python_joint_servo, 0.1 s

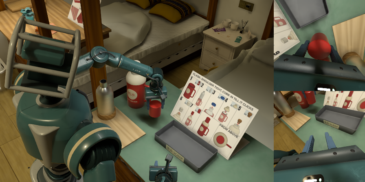R joints -32 43 8 127 79 -41 -47, 355 -223 148, 58 64 -51, 75 -67 1, 38. L joints 94 5 -125 52 -63 66 -83, 583 71 151, -1 -1 -100, -84 55 0, 67. Torso joints 489. Base. Camera -194 -727 1156, 49 60 -63, 77 -63 0
right.servo_j([-0.563, 0.758, 0.138, 2.216, 1.379, -0.720, -0.817])
right.gripper.move(0.038)
left.servo_j([1.636, 0.081, -2.184, 0.903, -1.105, 1.152, -1.452])
left.gripper.move(0.067)
torso.move(0.489)
base.move(0.000, 0.000, 0.000)

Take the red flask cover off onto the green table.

right.servo_j([-0.563, 0.758, 0.138, 2.216, 1.381, -0.719, -0.819])
left.servo_j([1.525, 0.034, -2.195, 0.813, -1.135, 1.088, -1.450])
left.gripper.move(0.057)
